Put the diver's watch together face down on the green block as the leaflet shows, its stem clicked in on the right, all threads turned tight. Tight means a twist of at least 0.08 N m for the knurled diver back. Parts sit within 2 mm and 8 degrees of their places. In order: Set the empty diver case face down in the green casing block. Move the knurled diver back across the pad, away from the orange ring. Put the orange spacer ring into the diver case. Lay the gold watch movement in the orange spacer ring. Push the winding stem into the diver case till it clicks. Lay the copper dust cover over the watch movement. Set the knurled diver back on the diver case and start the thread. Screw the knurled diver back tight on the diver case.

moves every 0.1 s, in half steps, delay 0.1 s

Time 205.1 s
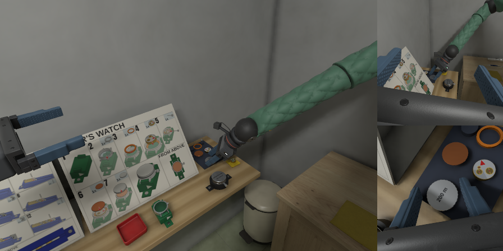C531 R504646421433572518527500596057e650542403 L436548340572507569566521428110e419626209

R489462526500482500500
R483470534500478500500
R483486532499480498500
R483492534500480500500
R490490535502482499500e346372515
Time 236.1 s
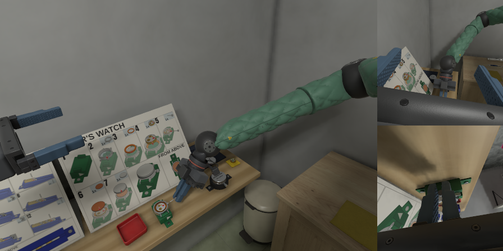C531 R473645369444574464554500416007e624565402 L436548339572507569566521428110e419626209

R496498493
R496498493
hold
hold
hold
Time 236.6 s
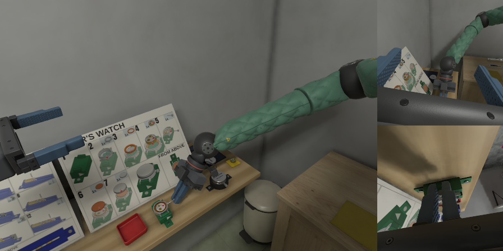C531 R472645368444574464554500416007e622565402 L436548339572507569566521428110e419626209

R481496487
R465498475
R470498478
hold
hold
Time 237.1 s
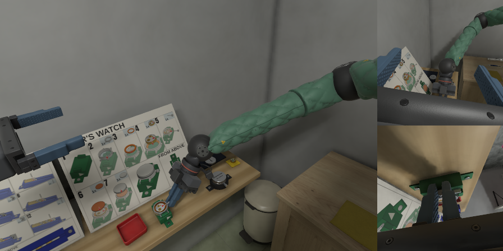C531 R467645365444575464554500416008e617566402 L436548340572507569566521428110e419626209

hold
R501496498
R504496501
R509496503
R512498505
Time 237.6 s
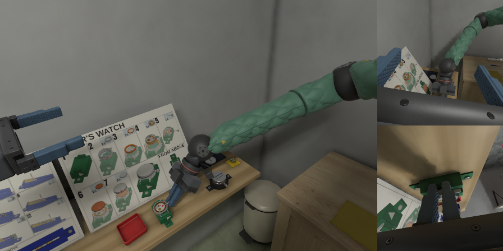C531 R467645365444574464554500416008e618566402 L436548339572507569566521428110e420626208

hold
R507496502
hold
hold
R502496499
R499496496
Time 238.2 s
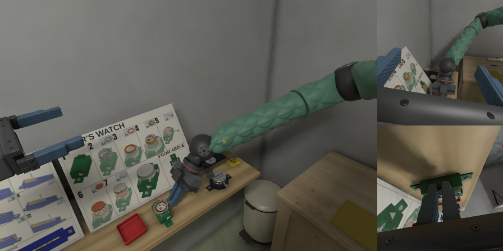C531 R468645366444574463554500416008e619566402 L436548339572507569566521428110e419626209

hold
R501498498
hold
hold
R502496499500500500540
R502496499500500500540
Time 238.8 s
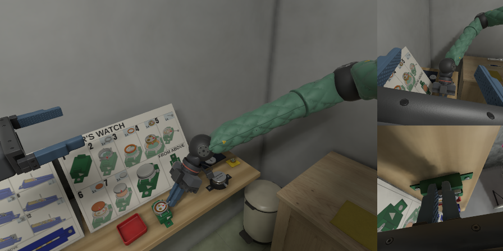C531 R468645366444574464554500416008e618566402 L436548340572507569566521428110e419626209

R502496499500500500540
R503498497500500500535
hold
hold
R504494501
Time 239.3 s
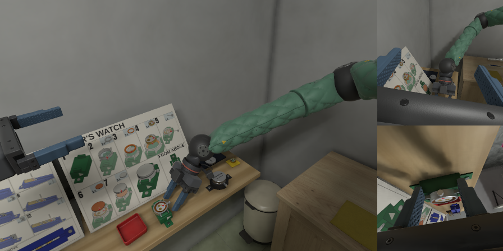C531 R468645365444574463554500416050e618566402 L436548339572507569566521428110e419626209

R512480507
R522464512
R534448517507494502500
R541442519515486502500e527454513
R547454523521480502500e527452513
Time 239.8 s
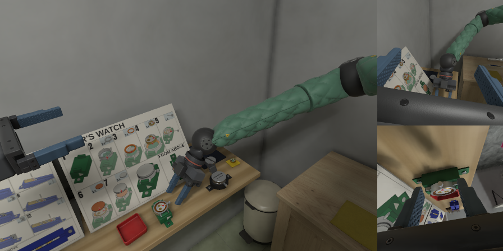C531 R472639368444575464556502417050e623562403 L436548340572507569566521428110e419626209

R550472527525476501500
R550484529525474501500
R547484532525474501500
R545486530528474502500
R543488531528474502500
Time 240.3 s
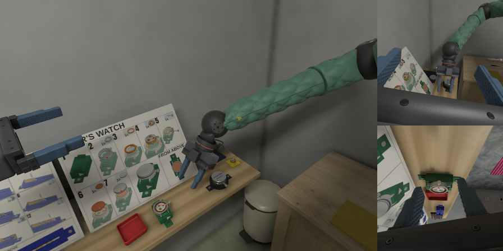C531 R483631375450581469570518431050e633551405 L436548339572507569566521428110e419626209

R543488533528474502500e520470502
R538490530525474501500
R535490533527474500500
R533492534528474502500
R530494531528474502500
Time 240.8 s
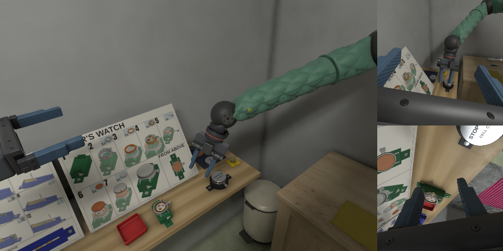C531 R495629385455587480585535460050e640543405 L436548339572507569566521428110e420626209

R529496533528474502500
R525496534528474502500e507478502
R523496533528474502500
R519496534527474500500
R517500535527476500500
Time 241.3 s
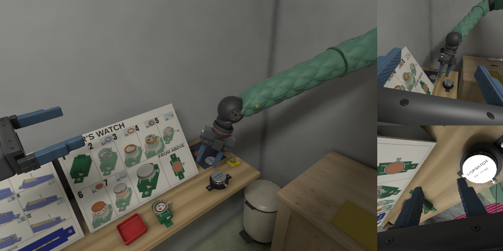C531 R501628394457590493590543492050e645537405 L436548340572507569566521428110e420626209

R515500535528476502500
R513502536528474502500
R509502535526474503500
R506504534528474502500e495488504
R504506534528474502500
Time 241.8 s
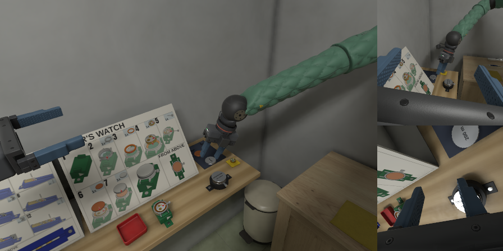C531 R504629404456590505587542525050e647535405 L436548339572507569566521428110e419626209

R500506535526474503500
R498506536528476502500
R496508537528474502500
R493510533528474502500
R490510536528474502500e479500506
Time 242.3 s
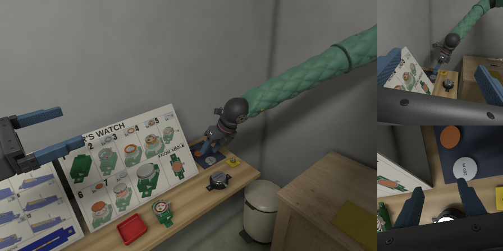C531 R504631413452587515578534552050e647533405 L436548340572507569566521428110e420626208

R488512535528476502500e475500508
R486512536528474502500
R484514536528474502500
R481514535526476503500
R481516533526476503500
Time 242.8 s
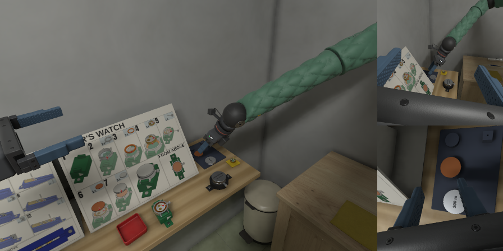C531 R500635424445580525560516579050e643534406 L436548340572507569566521428110e419626209

R480516531523478501500e466512506
R484512524519482501500e473504506
R490506516513488502500e476504505
R495502506507494502500e484506503
hold
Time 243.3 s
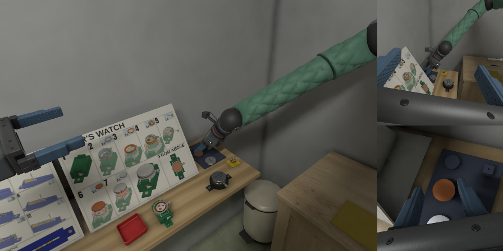C531 R495640432439574529544501590050e638536407 L436548340572507569566521428110e419626209

hold
hold
R499512502
R493524504
R494528502
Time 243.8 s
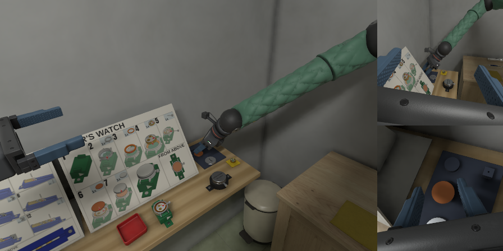C531 R494640432439573529543500590050e638538407 L436548339572507569566521428110e420626208

R498522501
R502514499
hold
hold
hold
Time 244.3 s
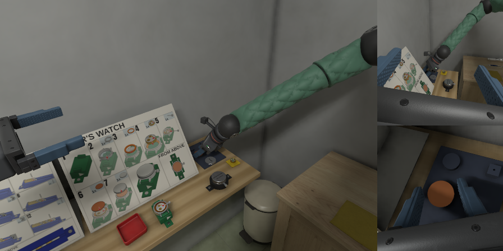C531 R493646433439573529543500590050e636542406 L436548340572507569566521428110e420626208

R501498498500500500485
hold
hold
hold
R504494499
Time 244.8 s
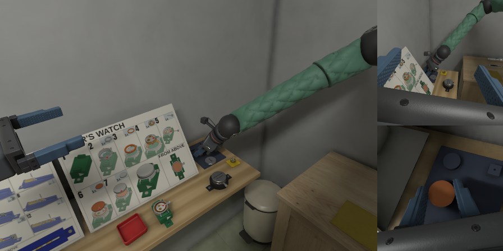C531 R493646433439574529543500590039e636542406 L436548340572507569566521428110e420626208

R504478499
R506460492500498500500e494464508
R517456466500490500500e508456506
R530462432500480500500e523456501
R528476408500472500500
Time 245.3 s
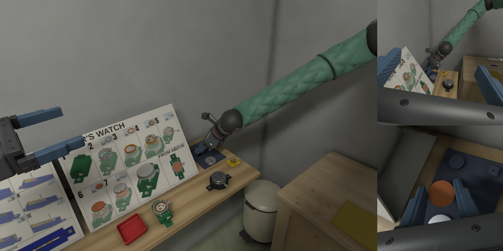C531 R494640430438574527540500592039e638536407 L436548340572507569566521428110e420626209

R516484395500468500500e512486498
R500492389498468501500e492494502
R481492391498468501500
R463492392498468501500
R452494396500470500500
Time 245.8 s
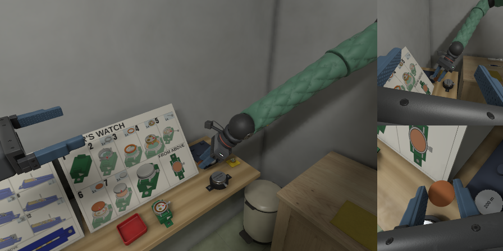C531 R495636400432573507511500599039e642532406 L436548340572507569566521428110e419626209

R444494404500474500500e427508514
R438492406500476500500e419506514
R434494413500478500500e404498514
R429496417500478500500e391488514
R429496425500480500500e390484510
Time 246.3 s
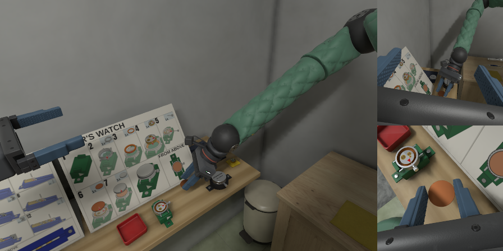C531 R479635376433574492488500599039e624533410 L436548339572507569566521428110e419626209

R432496433500482500500e397486506
R449498449498488501500e417486502
R469498466500492500500
R487496483
hold
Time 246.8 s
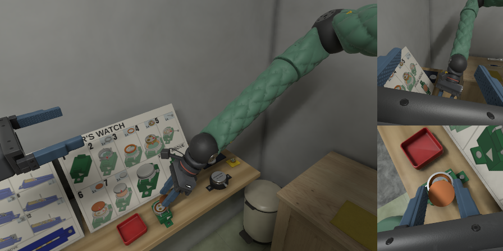C531 R464635363435574483476500597039e602531411 L436548339572507569566521428110e419626209

hold
hold
R489508493
R476518490
R479522492
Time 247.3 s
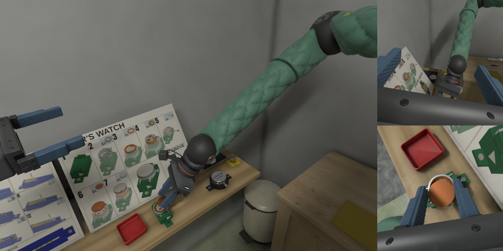C531 R462636361435574483475500597039e600532411 L436548339572507569566521428110e419626209

R490522495
R499512496
hold
hold
hold
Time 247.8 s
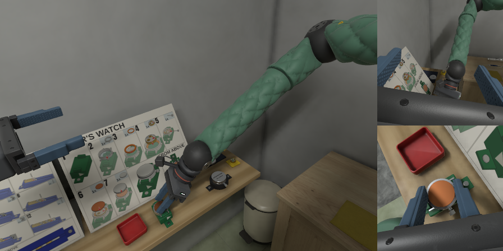C531 R460640361435574483475500597039e598537410 L436548340572507569566521428110e419626209

R501498498501500502511
hold
hold
hold
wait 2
R504476499500500500508e480462504
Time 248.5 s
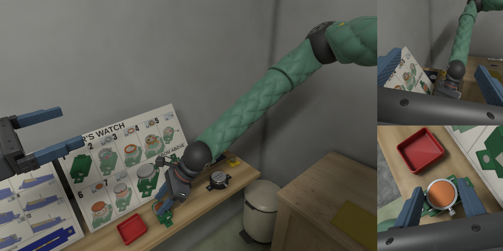C531 R459640361434573483475500597050e598538410 L436548339572507569566521428110e419626209

R509458502501498498500e483440507
R532458515506490492500e488414508
R562472531510480486500e496392507
R577480546514476483500e499386504 Le497500511
R585488552515474481500e511408501
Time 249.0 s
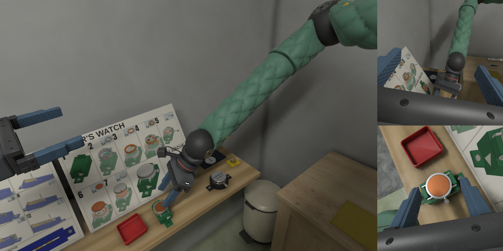C531 R464634363438577483470498596058e599522412 L436548339572507569566521428110e419626209

R583494552517472480500e534456500
R581496555517472480500e559500501
R579500553514472479500e561520500 Le498496507
R574498559514472479500
R570506558516472478500
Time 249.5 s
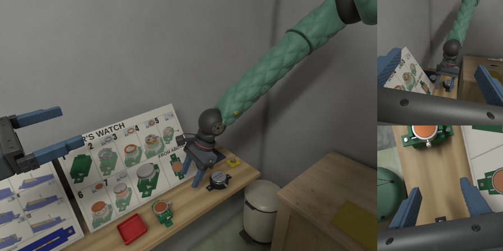C531 R487631380459589482445492583058e612512412 L436548340572507569566521428110e420626209

R561504563517472480500e518500499
R558508566517472480500e525520499
R554512569517472480500
R546514576517474480500
R535518581517474480500e480516502
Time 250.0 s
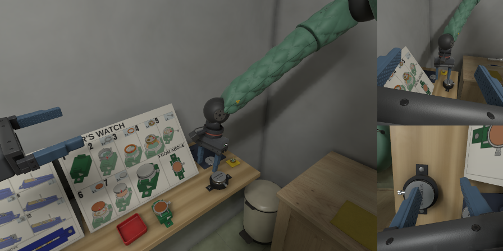C531 R502634395479597487425493566058e619511411 L436548339572507569566521428110e419627209

R521528582515474481500e474540504 Le500496506
R508532581513476481500
R497524566512482486500
R496520541508490493500
R496506520506496498500
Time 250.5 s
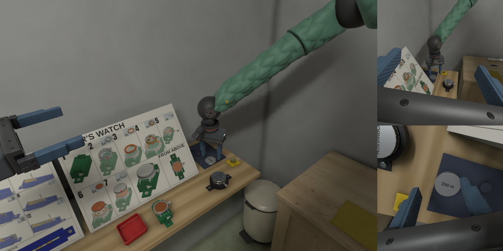C531 R507642418499600498411500545058e613515412 L436548340572507569566521428110e419626208

hold
hold
R504498499500500500500
hold
hold
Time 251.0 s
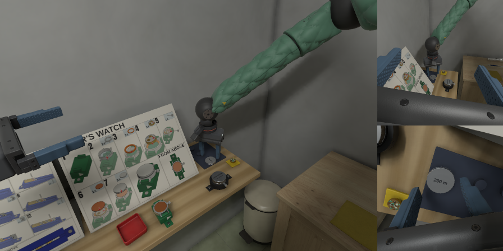C531 R507643421500600500410500543058e611515412 L436548339572507569566521428110e419626208

R501512498
R501526498
R501528498
R501524498
R502514499
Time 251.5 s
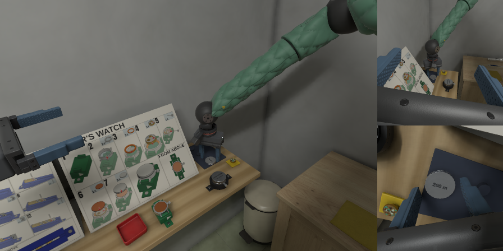C531 R506647421500600500410500543058e610519412 L436548339572507569566521428110e419626208

hold
hold
hold
R504496499500500500477
hold
hold
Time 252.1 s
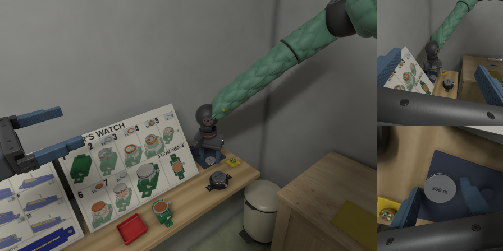C531 R506649421500600500410500543058e609520412 L436548339572507569566521428110e419626208

hold
R501488498
R501470498
R504456484500494500500
R504452457500482500500e500472500 Le497498509
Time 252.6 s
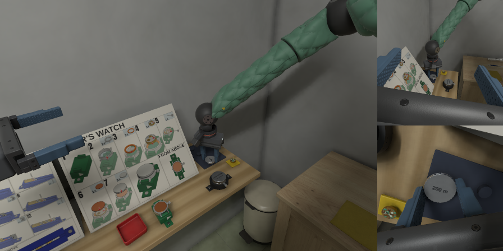C531 R506647421500600500410500543045e610518412 L436548340572507569566521428110e419626208

R503456434500472500500e494474500
R500466425500468500500e487482500
R495476422499466498500
R487478422500464500500
R481482424498464501500
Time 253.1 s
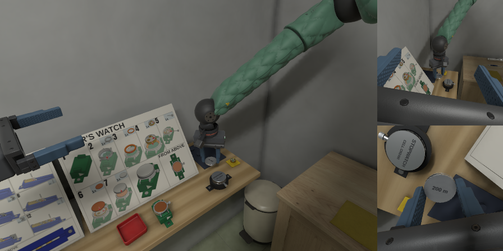C531 R506637405500600500402500520045e610510412 L436548339572507569566521428110e419626209

R476486428498464501500
R470486434500464500500
R464488436500464500500e443498498
R458490437500464500500e432500496
R452494439500464500500e429504494
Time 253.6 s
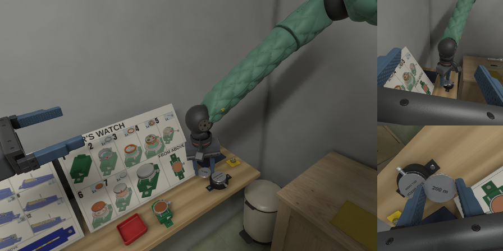C531 R498634386500600500401500486045e600508412 L436548340572507569566521428110e419626208

R448498445498466501500e429510492
R439498450498466501500e424514490
R435500451500464500500
R429504453501464502500
R424504456501464502500
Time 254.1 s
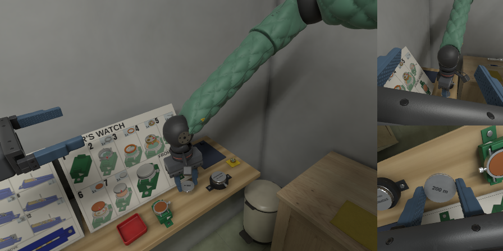C531 R482634371501600500411501454045e580509409 L436548339572507569566521428110e419626208

R421506461501466502500
R434506470501474502500
R454506479500482500500e447516483
R473502487500488500500
R490496495
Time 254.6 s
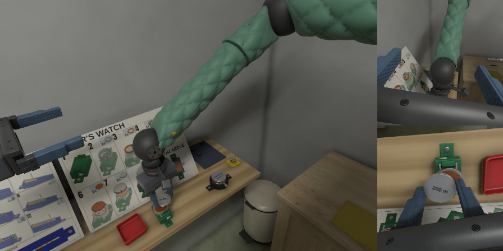C531 R464636363500600500426500433045e562513404 L436548339572507569566521428110e419626209

hold
hold
hold
R502506499
R502514499
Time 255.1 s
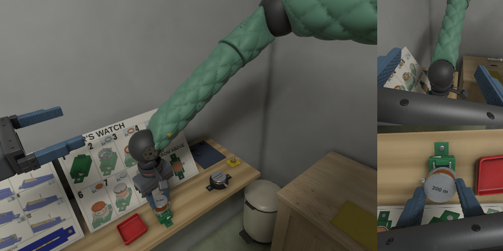C531 R462636362500600500429500430045e560513404 L436548339572507569566521428110e420626208

R504520499
R504520499
R504516499
R504508499
R501502498
